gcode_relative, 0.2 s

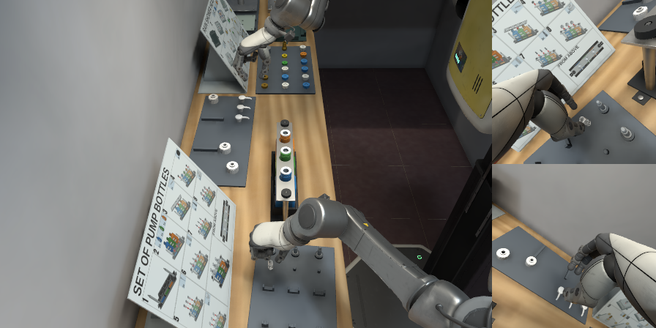R 601 -302 1082, 0 0 -100, 100 0 0, 33, tips 15 26 134, 26 75 135, 7 75 135, -11 44 71. L 550 227 913, 0 0 -100, -97 26 0, 15, tips 15 -29 134, 16 -73 136, 6 -47 80, -11 -43 71. Base. Camera 550 769 1760, 6 -71 -70, -100 -4 -4

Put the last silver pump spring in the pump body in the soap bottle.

T1 G91 G1 X0.0 Y0.0 Z0.0 A0.0 B0.0 C0.0 S33.4
T2 G91 G1 X-0.4 Y-0.2 Z-8.8
